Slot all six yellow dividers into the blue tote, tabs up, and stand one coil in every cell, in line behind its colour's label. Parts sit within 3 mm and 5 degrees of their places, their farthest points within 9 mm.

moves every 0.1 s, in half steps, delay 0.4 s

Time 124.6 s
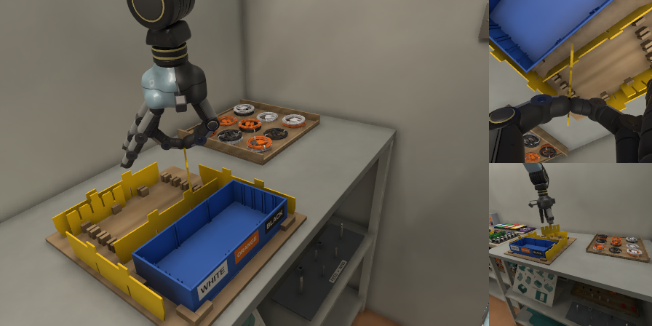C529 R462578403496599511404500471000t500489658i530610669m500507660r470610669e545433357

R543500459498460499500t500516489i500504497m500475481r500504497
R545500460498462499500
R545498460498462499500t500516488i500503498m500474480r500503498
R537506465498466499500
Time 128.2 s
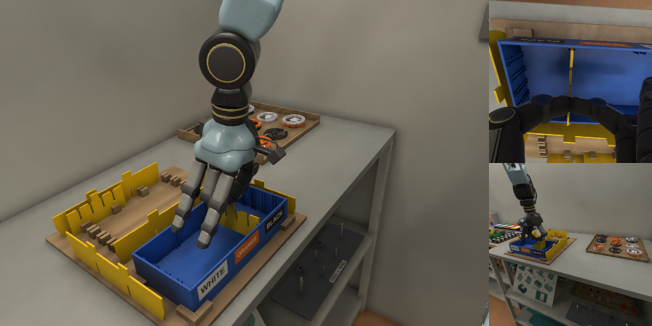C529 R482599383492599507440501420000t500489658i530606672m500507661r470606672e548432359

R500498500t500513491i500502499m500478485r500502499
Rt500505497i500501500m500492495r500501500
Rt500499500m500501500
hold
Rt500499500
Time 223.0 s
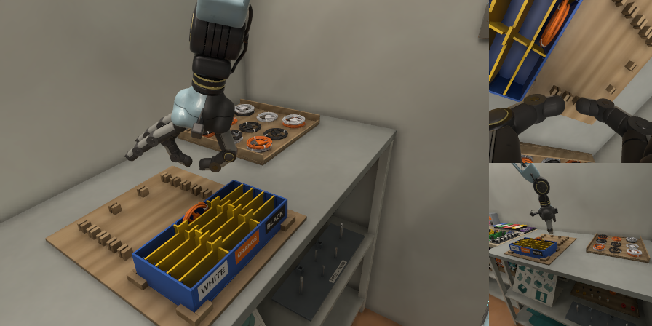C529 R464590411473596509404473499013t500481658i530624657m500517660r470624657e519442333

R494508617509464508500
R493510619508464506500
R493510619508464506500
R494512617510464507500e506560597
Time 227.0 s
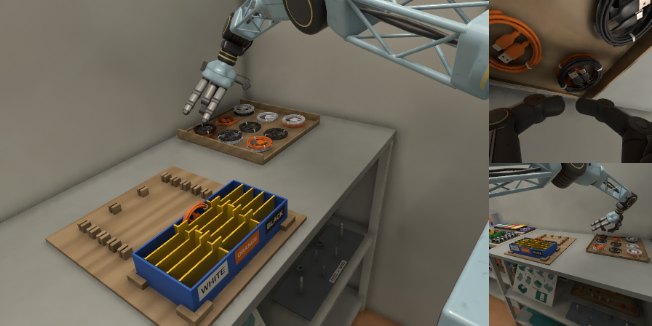C529 R456604516455588484487476404013t500481658i530624657m500517660r470624657e528510423

R502500497
R501500498
hold
hold
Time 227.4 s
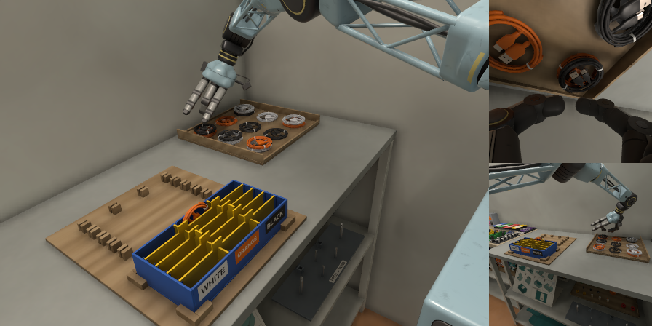C529 R456604516455588484487476404013t500481658i530624657m500517660r470624657e525507424

hold
hold
R499506502
R501516503
R501530506500498500500
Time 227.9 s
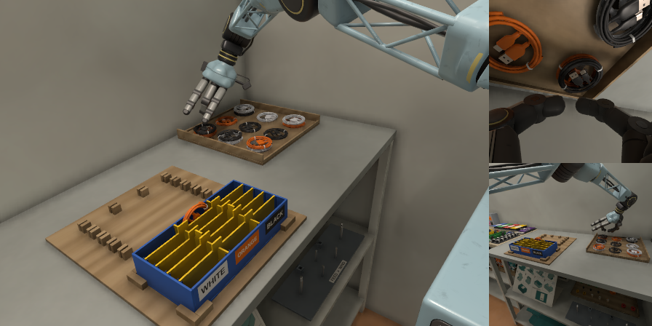C529 R456604516455588484487476404013t500481658i530624657m500517660r470624657e525507424

R500536507
R498536506
R499530502
R500520500
R502512501
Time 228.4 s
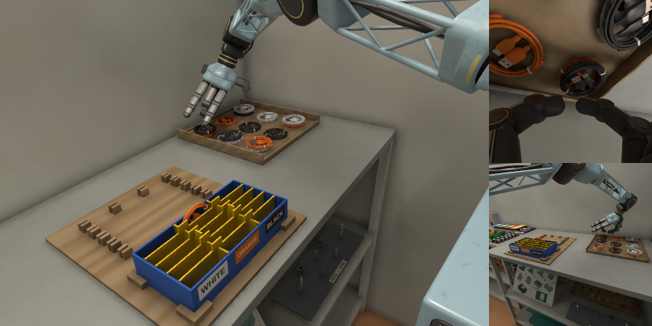C529 R456608517456588483488476404013t500481658i530624657m500517660r470624657e525511425

R502508501
hold
hold
Rt500504500m500497500
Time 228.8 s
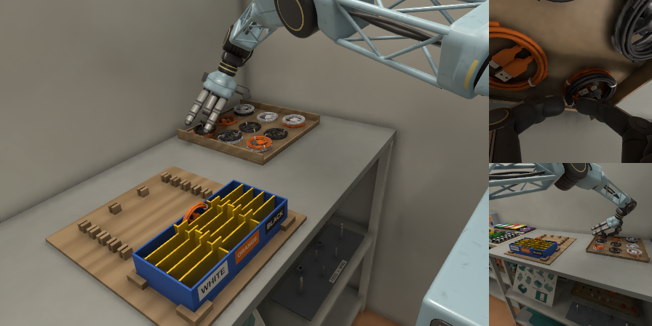C529 R456613517456588483488476404013t500481658i530624657m500517660r470624657e525515426

Rt500505500m500495500
Rt500505500
Rt500505499m500495500
Rt500500499m500499499
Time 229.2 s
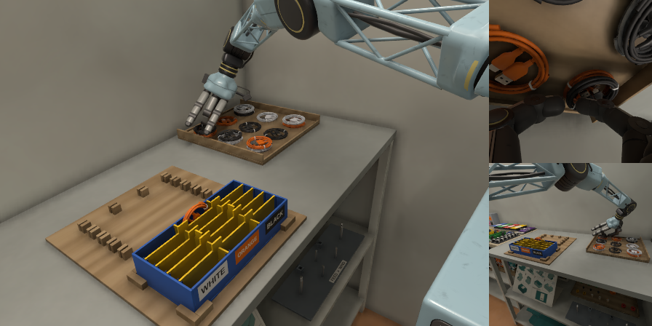C529 R456614517456588483488476404012t500481658i530624657m500516660r470624657e525515426

Rt500503497i500497503m500494496r500496503
Rt500505496i500494505m500490494r500493506
Rt500504497i500493506m500492496r500492506
R500496500t500503498i500492506m500495498r500492506
R500488500500498500500i500492506r500492506
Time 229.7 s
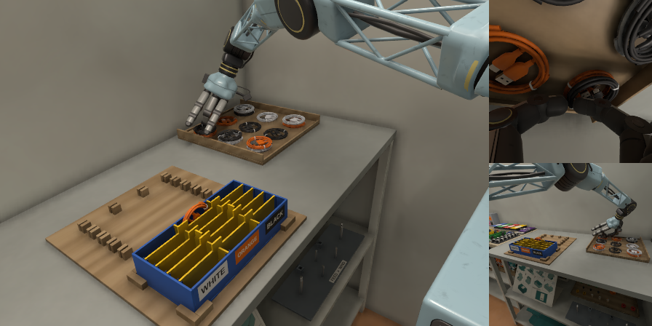C529 R456614517456588483488476404006t500484658i530624657m500513660r470623658e525515426

R501478496497502501500i500492506r500492505
R505472489491508499500i500492505r500492505
R508468481485518494500i500492505r500492505
R512468476477524491500i500492505r500492504
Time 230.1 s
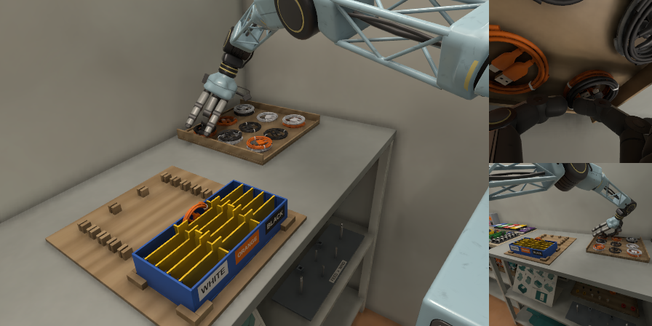C529 R456613517456588483488476404005t500484658i530615664m500513660r470614665e525515426

R514470469474526489500i500492504m500494497r500492504
R520474465474526489500t500504498i500492504m500493496r500492504
R520474458474528489500t500505498i500492504m500492496e491460482
R525476447472528491500m500491495r500496503e489450473
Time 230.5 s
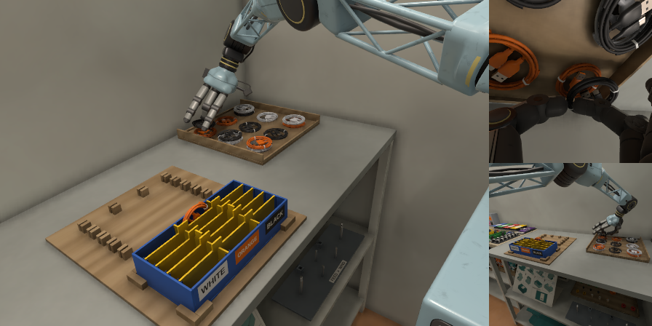C529 R458607514456588480477467408005t500484658i530606670m500513660r470604671e525510425

R529478437472528491500t500506497m500489494r500497502
R534480431474528489500t500507496i500498501m500488493
R535480425474526489500
R537484419474526489500
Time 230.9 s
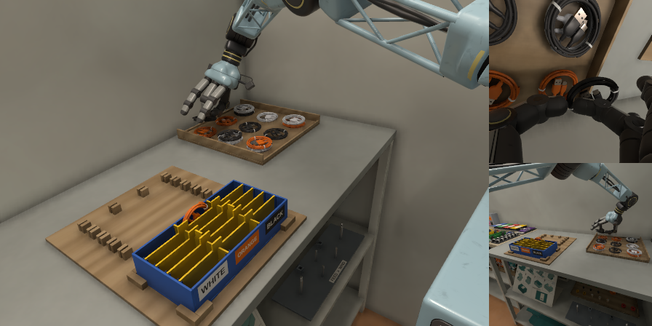C529 R462602505458586472457454422005t500484658i530597675m500513660r470597675e524501421

R542486415471526489500e499438463
R546488410471528489500e497440462
R545490404472526488500
R545490400474526489500
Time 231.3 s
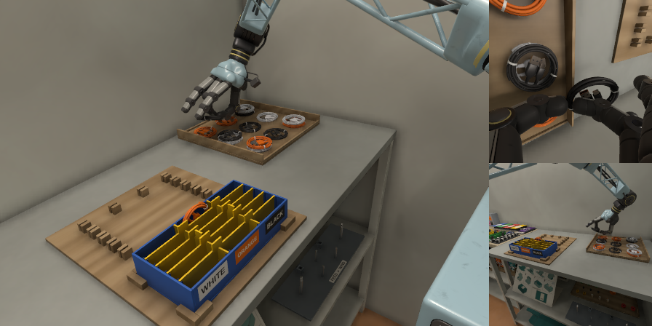C529 R469598490457584465440445441005t500484658i530595676m500513660r470595676e524487415

R547492401474526489500
R547494401471526489500e505450465
R545496400471526489500e502456465
R545500397472526488500e507458466
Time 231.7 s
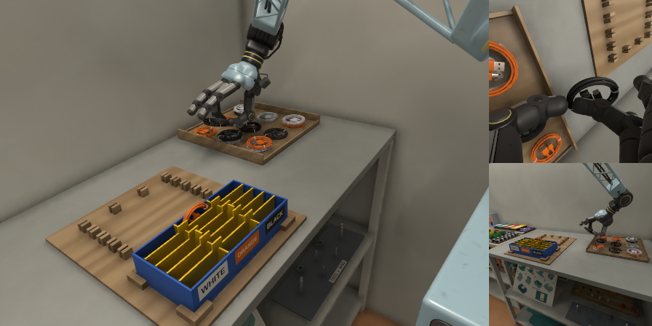C529 R478596471455580459427441465005t500484658i530595676m500513660r470595676e524473406

R545502397474526489500e510460468
R545502400471526489500e509466472
R542504405471526489500e510470478
R540508408471526489500e510476482
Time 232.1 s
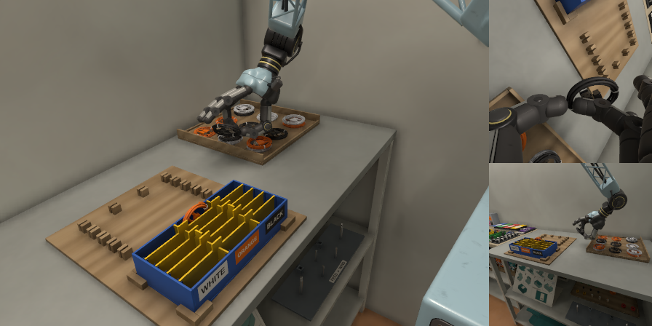C529 R487595451452575454418443492005t500484658i530595676m500513660r470595676e526463399

R537510411474526489500e507480486
R537510416474528489500e506484487
R533512421474528489500e505490493
R529516427472526491500e501498498
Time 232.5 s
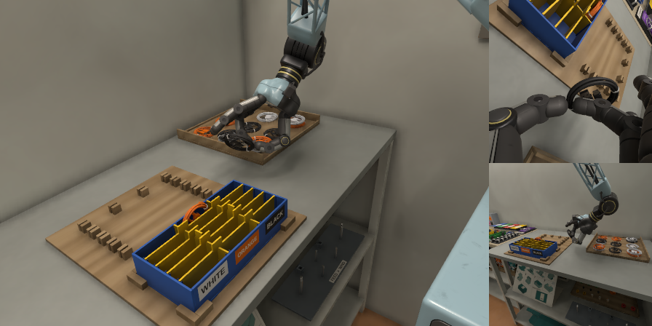C529 R495596431448569450416450519005t500484658i530595676m500513660r470595676e528456394

R523516436472526491500t500506497r500499500
R517518444474526489500t500504498i500499501m500492495
R514520451474528489500m500493496
R510522458474528489500m500492496
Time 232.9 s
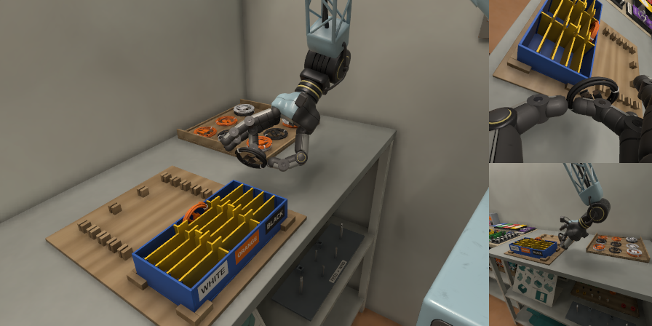C529 R502598415442564449419461544005t500484658i530595676m500513660r470595676e529454392

R510524465475524490500t500505498m500491495
R508526471480518494500t500506497m500490494
R504524481488512496500i500500499m500489493
R501522491m500490494e489520512
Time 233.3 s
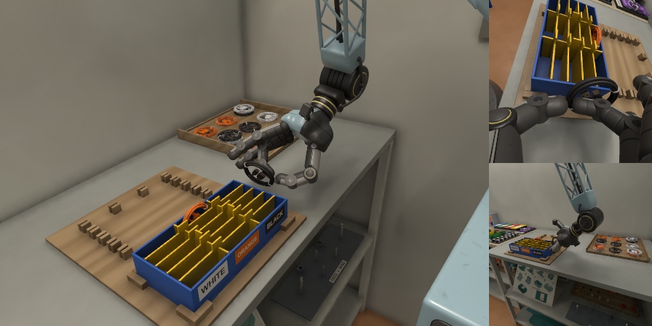C529 R505602404437559450427477565005t500484658i530594677m500513660r470594676e529456394

R501514498t500503498m500493496e488514506
R500506500500500500500i500502499m500494496r500501500
Ri500502499r500502499
Ri500503499r500503499
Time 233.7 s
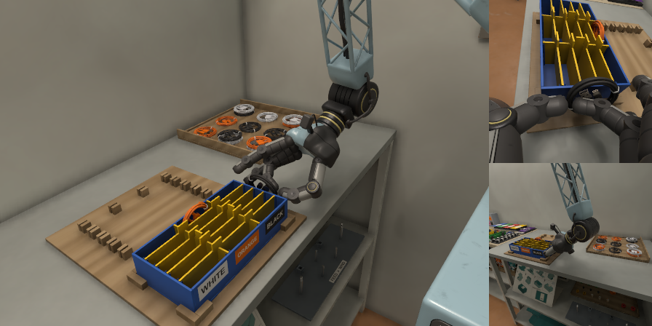C529 R506607400434556450433487573005t500484658i530594676m500513660r470594676e528460398

Rt500503499
hold
R500502500
R500504500
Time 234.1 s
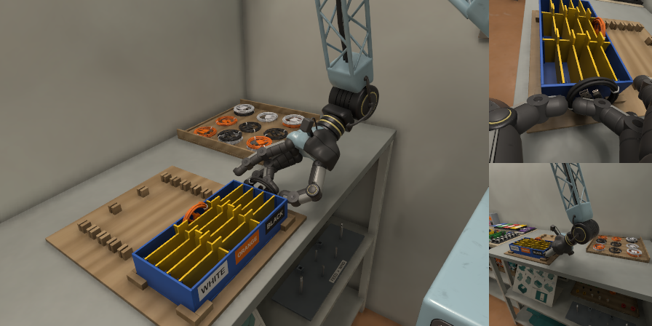C529 R506607400434556450434487574005t500484658i530596675m500513660r470596676e527461398

R500506500
R500508500
R500510500
R500512500t500502499m500495498
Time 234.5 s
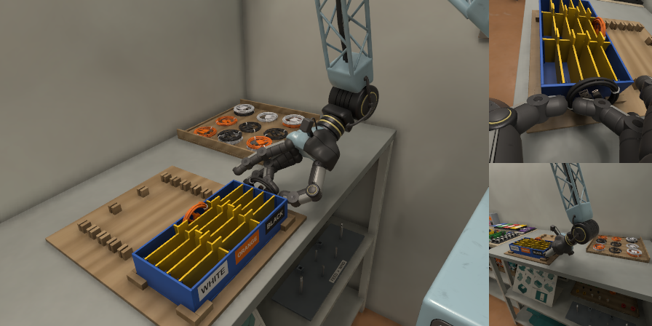C529 R506608400434556450433487573005t500484659i530597675m500512660r470597675e527461398

Rt500501499m500498499
Rt500500499m500501501
Rt500499500
Rm500502501
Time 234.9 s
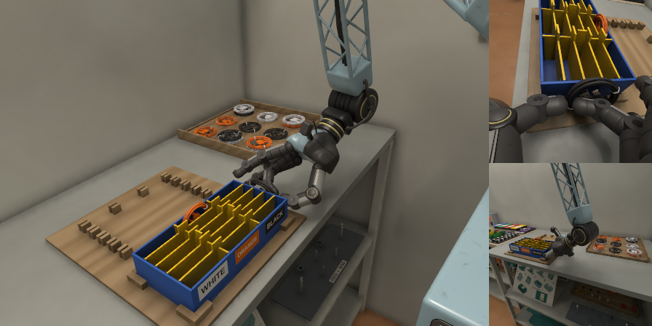C529 R506610400434556450433487573005t500484659i530597675m500512659r470597675e527463400

Rt500498500m500503500
hold
Rm500503501
Rt500499500m500503501
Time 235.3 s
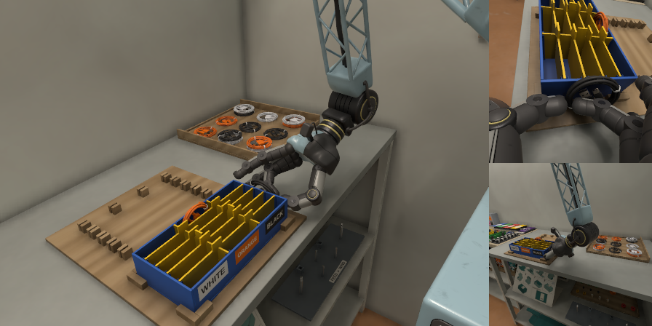C529 R506610400434556450434487574006t500483658i530597675m500512659r470597675e527463400

R503500499t500498500m500504501
Rm500504501
R508500506
R511498512503498499500
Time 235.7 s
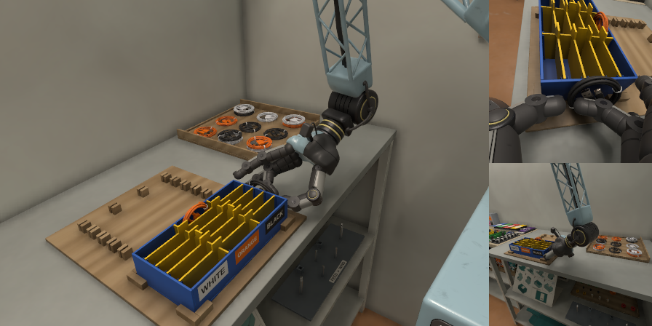C529 R506610400434556450434487574010t500482658i530597675m500515659r470597675e527463400

R513494516506492502500i500505498r500505497
R509490516510484502500i500515492m500499500r500516491
R505486513515478503500t500501500i500519488r500516490
R500484510519472504500i500516489r500516489
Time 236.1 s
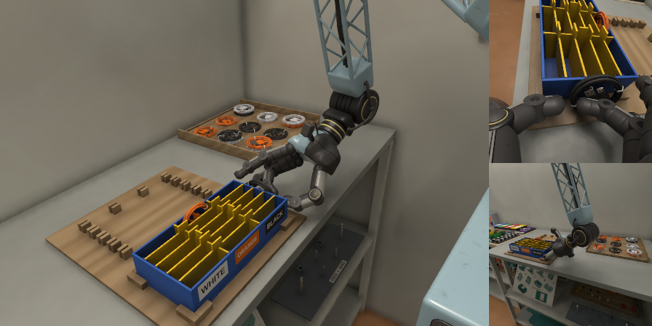C529 R507610401434557450433486573015t500480658i530597675m500518660r470597675e527463400

R498482506522470503500i500514490r500513490e491476467
R497480505524468504500i500509493r500510492e489474463
R494478505524468504500i500506495r500507495
R495480504522468503500r500504497
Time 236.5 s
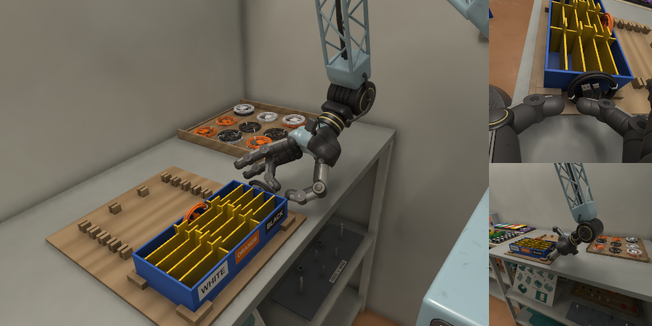C529 R508608404440560447424478561014t500481658i530615665m500517660r470613666e528460398

R492482504522468503500
R489480502522468503500i500501499
R487480501524468504500
R488480499524470504500
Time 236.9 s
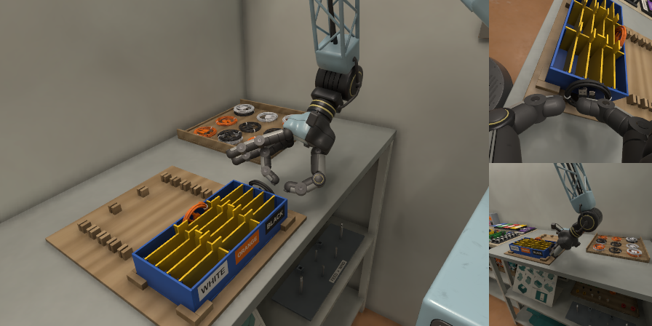C529 R508604405450567445414467539013t500481658i530624658m500517660r470625657e527455391

R487482498524470504500r500502498e496472456
R487482498522468503500
R484482499522468503500
R487482498522468503500
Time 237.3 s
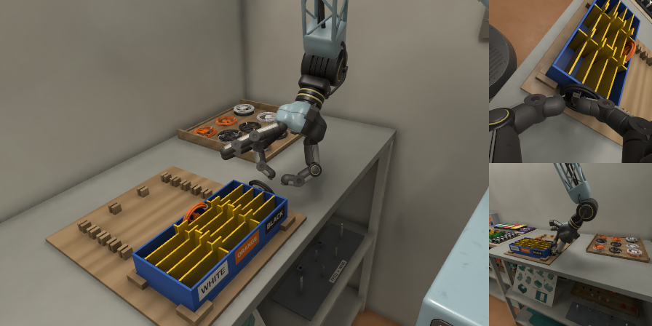C529 R506600405460575447409460513013t500481658i530624657m500517660r470623658e527449383

R487484498524468504500
R486486495524468504500
R486488495524470504500
R487488494522470503500e504478456
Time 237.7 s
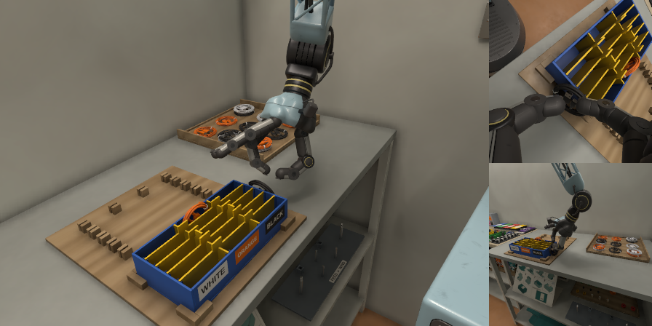C529 R503597405469582451411458486013t500481658i530624657m500517660r470623659e527443375

R487488494524468504500
R487490494525468503500
R489492495525468503500
R492494494522470503500
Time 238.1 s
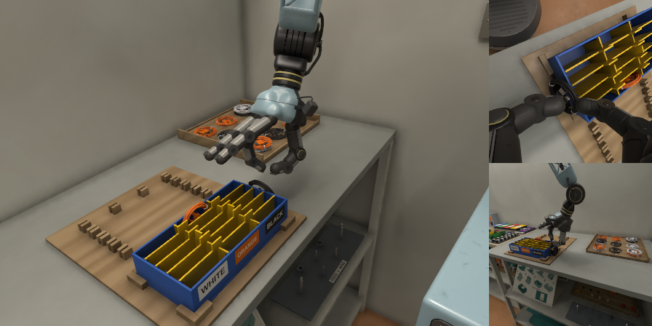C529 R501594404476588459418459460013t500481658i530624657m500517660r470623659e528438367

R492496494521470505500
R495498494519472504500
R495498494516480501500
R495498497512488501500
